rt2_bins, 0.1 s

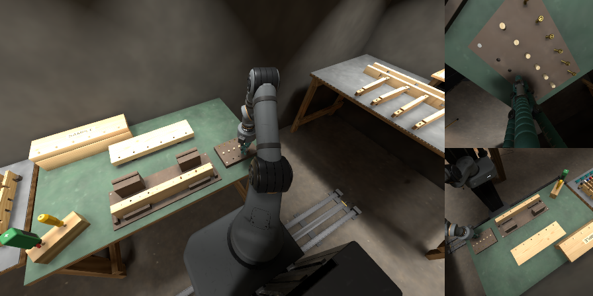R 488 -277 53, -1 0 -100, 100 0 -1, 6. Base. Camera 6 132 865, 55 -30 -78, -48 -88 0

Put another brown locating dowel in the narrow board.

0 128 128 139 128 128 128 254 128 128 128
